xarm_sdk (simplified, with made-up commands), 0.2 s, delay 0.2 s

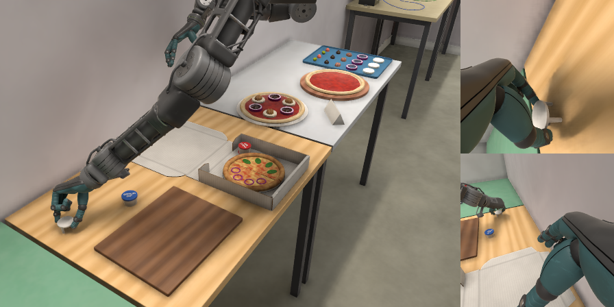R 282 -123 276, -20 54 -82, 93 36 2, 96, tips 15 -12 123, 21 106 124, 4 106 125, -13 107 122. L 578 416 29, 24 51 -83, -92 40 -2, 25, tips 15 -18 124, 15 -73 126, 7 -44 67, -10 -41 60. Base. Camera 130 1260 811, 0 -83 -55, -100 0 0
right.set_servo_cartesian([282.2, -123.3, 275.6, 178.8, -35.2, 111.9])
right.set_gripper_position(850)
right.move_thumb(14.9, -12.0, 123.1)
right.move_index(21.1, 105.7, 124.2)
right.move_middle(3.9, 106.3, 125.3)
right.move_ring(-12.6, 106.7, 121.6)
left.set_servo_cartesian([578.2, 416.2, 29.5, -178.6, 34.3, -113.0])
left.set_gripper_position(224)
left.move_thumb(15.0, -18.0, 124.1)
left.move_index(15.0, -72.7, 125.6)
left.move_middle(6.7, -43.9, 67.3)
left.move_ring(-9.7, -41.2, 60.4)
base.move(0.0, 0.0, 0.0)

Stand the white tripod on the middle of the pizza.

right.set_servo_cartesian([282.2, -123.1, 275.6, 178.8, -35.2, 111.9])
left.set_servo_cartesian([555.2, 405.0, 94.7, -178.5, 34.3, -113.6])
left.set_gripper_position(92)
left.move_thumb(15.0, -23.9, 123.3)
left.move_index(15.7, -67.0, 124.9)
left.move_middle(6.7, -43.9, 66.6)
left.move_ring(-9.6, -41.6, 59.9)
